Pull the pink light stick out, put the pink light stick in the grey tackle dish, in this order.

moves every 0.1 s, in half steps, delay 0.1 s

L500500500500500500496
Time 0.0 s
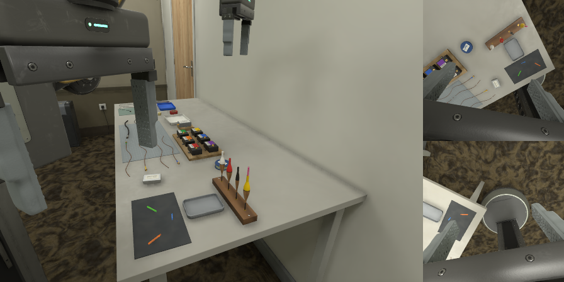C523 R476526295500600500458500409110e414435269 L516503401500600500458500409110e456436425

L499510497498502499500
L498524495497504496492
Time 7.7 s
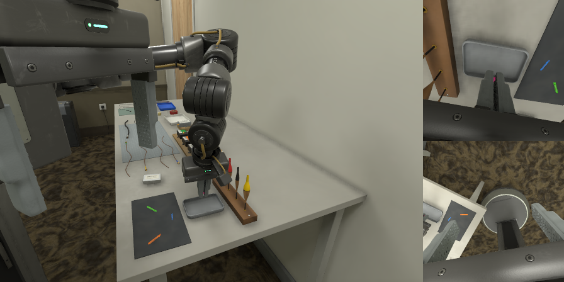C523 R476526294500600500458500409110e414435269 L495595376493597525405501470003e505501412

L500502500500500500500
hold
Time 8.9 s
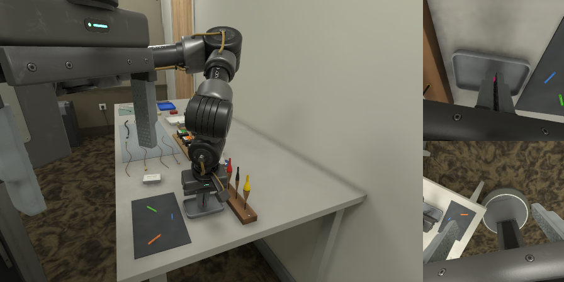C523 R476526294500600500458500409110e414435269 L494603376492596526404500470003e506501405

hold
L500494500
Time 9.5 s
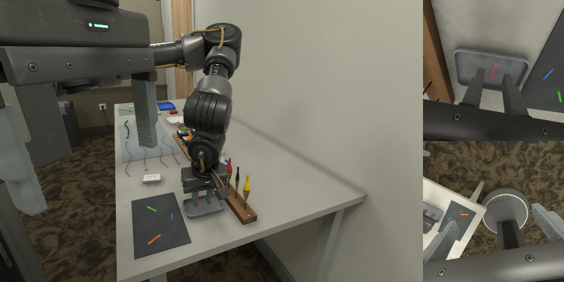C523 R476526294500600500458500409110e414435269 L494600375492596526404500470034e506499406

L500400500e475410511
L500404500502500501520e474422512
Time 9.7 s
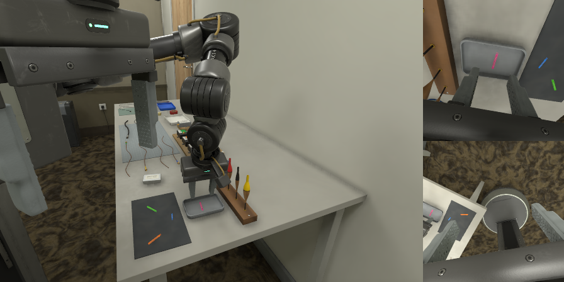C523 R476526294500600500458500409110e414435269 L494591375492596526404500471050e504491407

L500426500e478444510
L500454500e483456503
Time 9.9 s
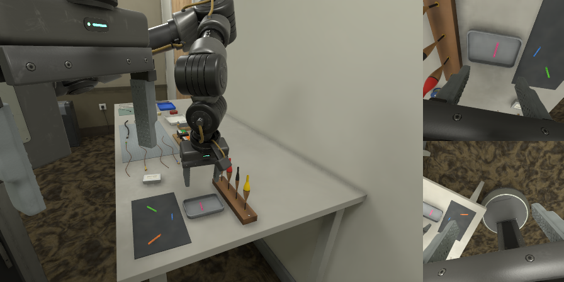C523 R476526294500600500458500409110e414435269 L494581375493596526404501471070e501482408

L500478500e491474500
L500492500
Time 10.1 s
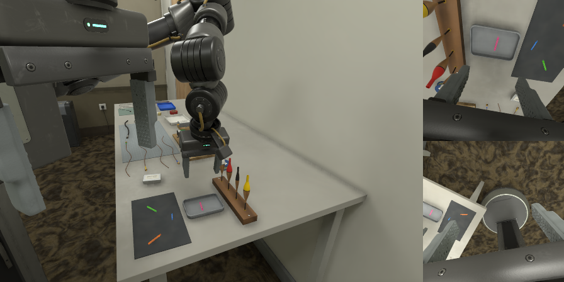C523 R476526294500600500458500409110e414435269 L494576375492596526404500471070e499478409

hold
hold
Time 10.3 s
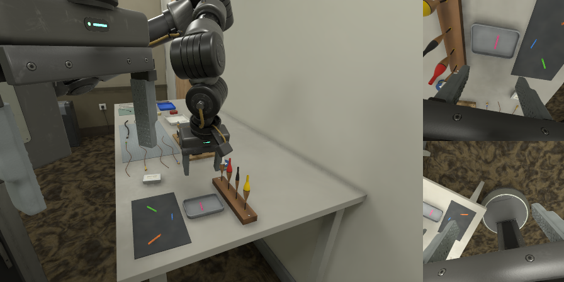C523 R476526294500600500458500409110e414435269 L494575375492596527404500471070e499476409

hold
hold
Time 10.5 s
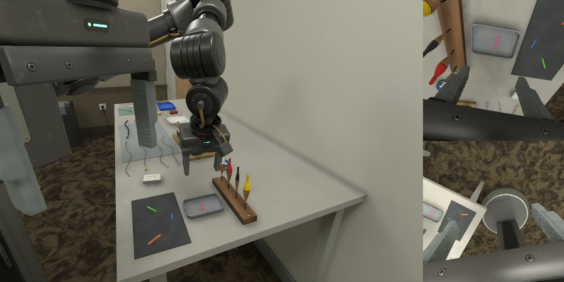C523 R476526294500600500458500409110e414435269 L494575375492596527404500471070e499476409

hold
hold
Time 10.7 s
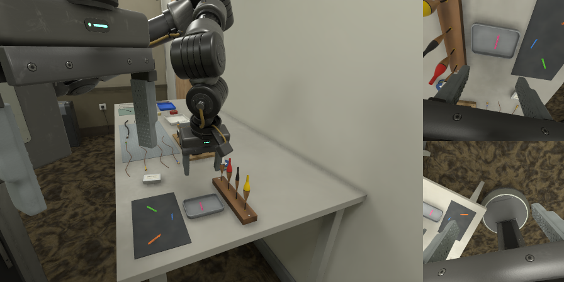C523 R476526294500600500458500409110e414435269 L494575375492596527404500471070e499476409

hold
hold
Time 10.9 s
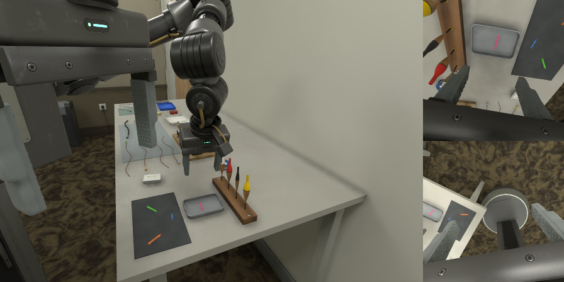C523 R476526294500600500458500409110e414435269 L494575375492596527404500471070e499476409

hold
hold
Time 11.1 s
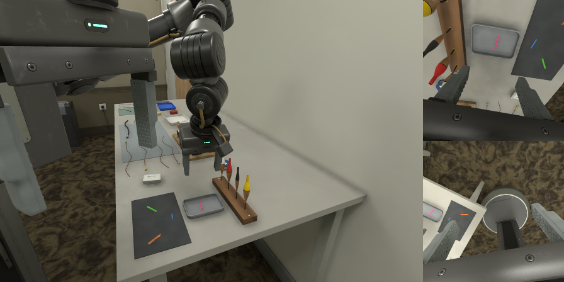C523 R476526294500600500458500409110e414435269 L494575375492596527404500471070e499476409

done
